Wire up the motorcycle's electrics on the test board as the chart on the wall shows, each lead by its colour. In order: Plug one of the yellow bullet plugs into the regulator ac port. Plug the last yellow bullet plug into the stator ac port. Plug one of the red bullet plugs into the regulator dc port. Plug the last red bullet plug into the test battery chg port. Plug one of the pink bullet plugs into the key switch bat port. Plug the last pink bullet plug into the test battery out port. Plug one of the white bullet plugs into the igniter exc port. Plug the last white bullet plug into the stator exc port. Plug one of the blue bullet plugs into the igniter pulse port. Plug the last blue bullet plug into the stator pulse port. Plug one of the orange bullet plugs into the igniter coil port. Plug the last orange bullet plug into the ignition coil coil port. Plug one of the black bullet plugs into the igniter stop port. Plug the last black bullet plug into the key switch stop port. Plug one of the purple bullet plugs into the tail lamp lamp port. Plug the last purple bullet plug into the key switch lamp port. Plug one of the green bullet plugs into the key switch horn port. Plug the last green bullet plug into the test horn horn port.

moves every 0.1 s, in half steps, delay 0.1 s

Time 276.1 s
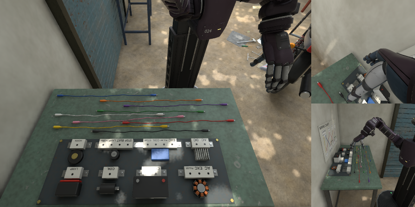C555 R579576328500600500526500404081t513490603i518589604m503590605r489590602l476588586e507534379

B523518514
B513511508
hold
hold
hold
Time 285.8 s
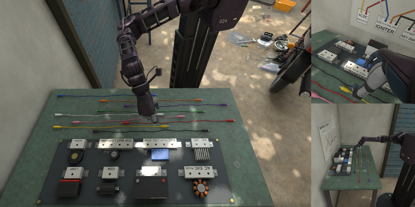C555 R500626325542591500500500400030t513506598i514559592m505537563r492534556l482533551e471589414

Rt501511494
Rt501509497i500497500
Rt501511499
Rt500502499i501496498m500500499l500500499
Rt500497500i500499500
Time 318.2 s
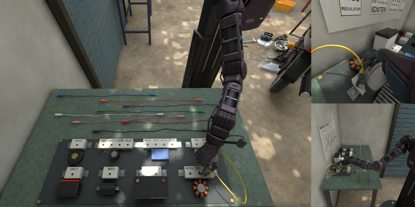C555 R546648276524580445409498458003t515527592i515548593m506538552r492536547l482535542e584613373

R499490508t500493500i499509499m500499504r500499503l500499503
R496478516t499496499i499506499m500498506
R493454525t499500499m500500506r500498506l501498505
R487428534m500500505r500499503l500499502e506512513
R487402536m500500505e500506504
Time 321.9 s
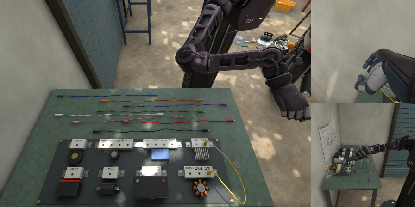C555 R608606312544586474501470405010t514524591i514556592m506537562r492534555l482533550e530597375

R467578571535502503500e449458522
R469560559532504501500e461466520
R474544546525504503500e471472515
R483528530516504502500e481482510
R492514516
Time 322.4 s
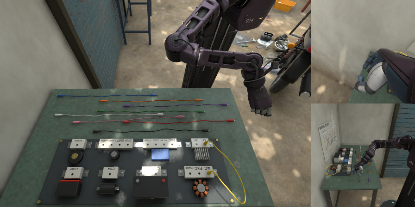C555 R601624329543590497500497400010t514524591i514556592m506537562r492534555l482533550e519588380

hold
hold
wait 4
R503500499
hold
hold
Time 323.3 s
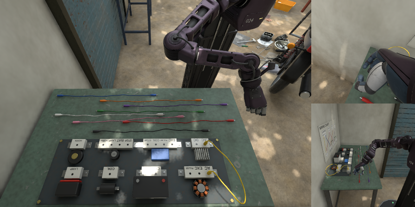C555 R600626331542591500499500400010t514524591i514556592m506537562r492534555l482533550e518587380

hold
B499498500
B497490500
B492477499
B488465499
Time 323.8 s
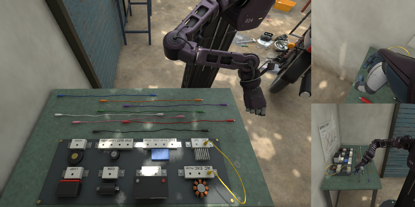C555 R598626331542591500499500400010t514524591i514556592m506537562r492534555l482533550e517587380

B486459498
B487461499
B491472499
hold
hold
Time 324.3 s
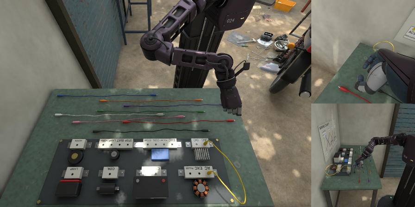C555 R577626331543590499499500400010t514524591i514556592m506537562r492534555l482533550e498587381

hold
hold
hold
hold
hold
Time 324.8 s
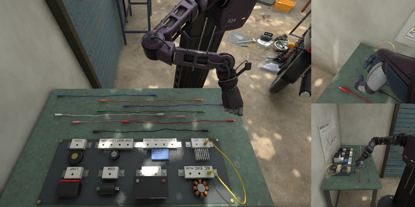C555 R579626331542591499499500400010t514524591i514556592m506537562r492534555l482533550e497587381

hold
R507516503
R512538507
R524576511500498500500
R533602514500496500500
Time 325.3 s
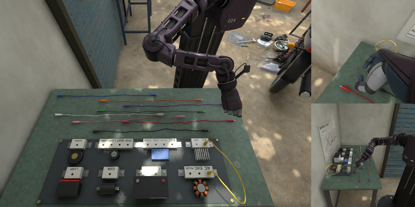C555 R580630332542591500499500400010t514524591i514556592m506537562r492534555l482533550e498589381

R535618515500496500500
R529612515
R517588511
R509558505e514524507
R504534501
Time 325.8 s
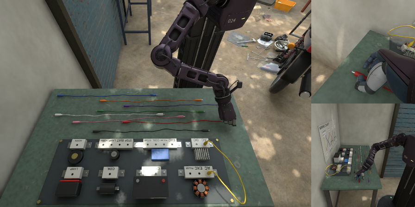C555 R586655334542591501501500400010t514524591i514556592m506537562r492534555l482533550e505603384

R502522501
hold
R499506502
hold
Ri500499500
hold
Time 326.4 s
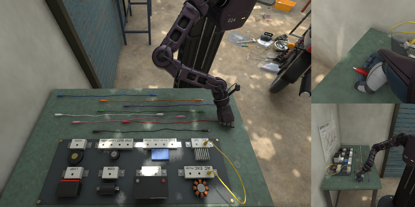C555 R586659334543590500501500400010t515524590i515555591m506537562r492534555l482533550e507605384

Rt499504500i500495500
hold
hold
R502504501i500496501
Rt499502501i500496501
Rt499497501i500496501
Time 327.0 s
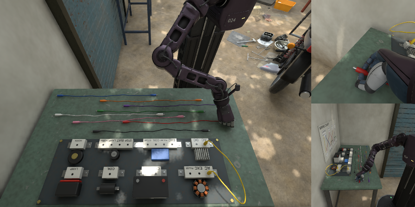C555 R586659334542591500501500400003t515527590i515550591m506537562r492534555l482533550e507605384

Rt500498500i500499500
Rt501508496i502492495m500500499r500500499l500500499
Rt502517491i504486490m500500497r500500497l500500498
Rt502522487i504482486
R502494501m500500497l500500498
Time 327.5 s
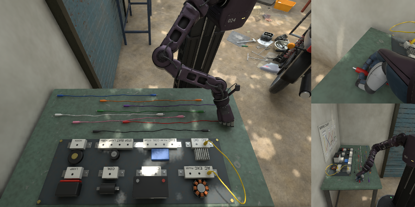C555 R586659334542591500501500400001t515528589i516547590m506537561r492534554l482533549e507605384

R502480501t502521487i504481487m500500497r500500498l500500498
R501458498492494504500t502519489i504482489r500500498
R497440497484484509500t502514492i503486492m500500497r500500498l501500498
R490428492470470517500t502510495i502490495r500500498
R481424487457458524500t502509496i502491495m500500498r500500498l500501498
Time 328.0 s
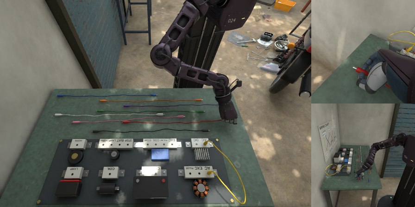C555 R586653334540592498505495400000t515530589i516547591m506537557r492534551l482533546e505602384

R471426481446450531500m500500498r500500498l500500498
R461436479443446532500t501511495i502490494m500500498l500500498
R453450476443444532500t501513493i501488492m500501498r499501498l500501498
R448464474443444532500t502516491i502486490l500501499
R444476473442446534500t503518489i502484488
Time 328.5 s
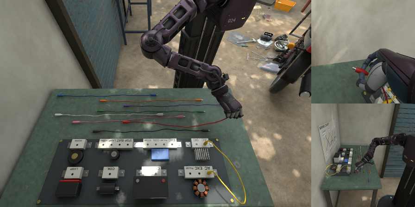C555 R578636328524593471549463421000t515529590i517547591m506537553r492534548l482534543e495590385

R441484474443446532500t503519488i503482487r500501500l500501500
R443492476443446532500t504521486i505481486
R444496477446446531500r500501500
R444500477448448532500
R439502475445446533500
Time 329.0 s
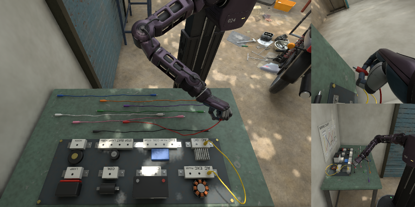C555 R562632320522574436588457480000t515530589i516546591m506538553r492536547l482535543e487583393

R433504473443446532500
R430502470443446532500
R431506462444448530500
R438516449449452528500
R454526445459462523500
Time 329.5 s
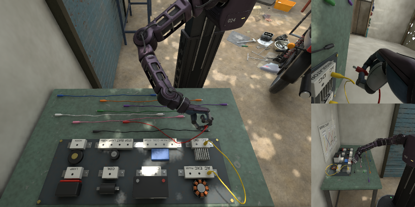C555 R547632313536550421593483532000t515530589i516547591m506538553r492536547l482535543e489594398

R482530451478478513500
R504526465
R509512482
Rt502518489i504483488r500501499
Rt502513493i503487492m500500499l500500499
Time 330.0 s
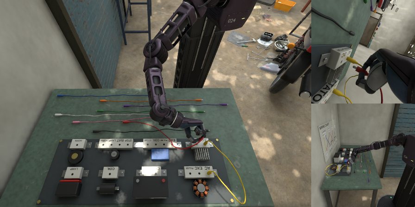C555 R542638303546539420587500550000t516530589i516547591m506538553r492536547l482535543e499601388

Rt501509495i502491495
R502500501
R502508501498500499500
R502516501494500498500
R502524501493500495500
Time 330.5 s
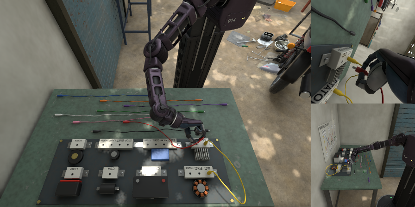C555 R542639303546539420587500550001t516529589i517547591m506538552r492536546l481535542e499601388

R502526501493500495500
R502522501497500497500
R503518503
R501514503
R501514503
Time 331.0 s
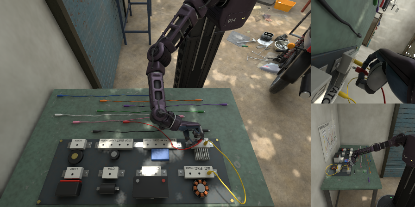C555 R542645303547534419587499550001t515529589i517547591m506538552r492536546l481535542e503605388

R502512501
R500512500
Rt502512495i501489493m500500501l500500501
R500508500t503514493i502486491
R500508500t503516491i502484489
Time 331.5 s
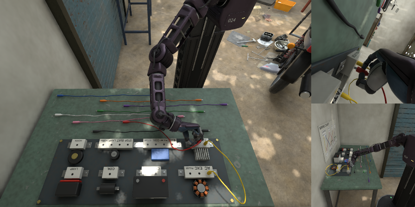C555 R542646303547534419587499550001t515529589i516547591m506538552r492536546l481535542e505606387

Rt503518489i503483487
Rt504520488i505481486
Rt504520487i505481485
R500508500
R499512502
